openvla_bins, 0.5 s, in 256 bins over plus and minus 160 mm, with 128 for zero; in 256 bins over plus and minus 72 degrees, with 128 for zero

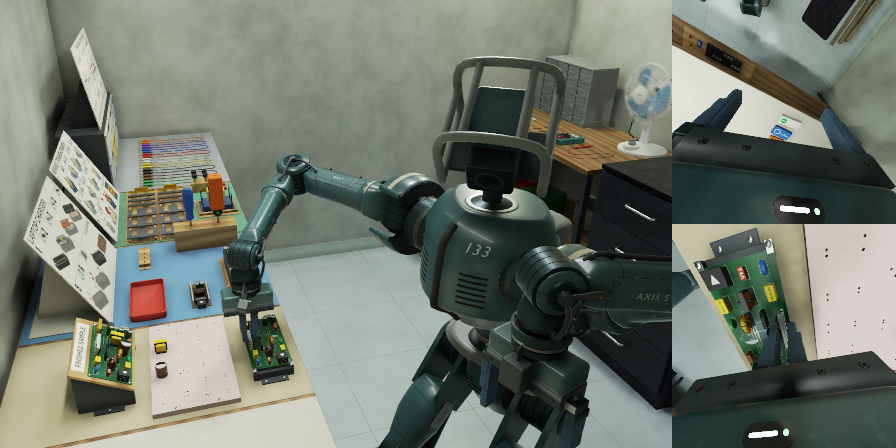R -199 256 1382, 0 91 42, -96 12 -26, 11. L 236 251 755, 0 90 43, 56 36 -75, 110. Base. Camera 865, 0 -90 -43

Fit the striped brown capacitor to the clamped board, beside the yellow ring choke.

122 116 118 128 128 128 26 128 128 128 128 128 128 255 128 128 128
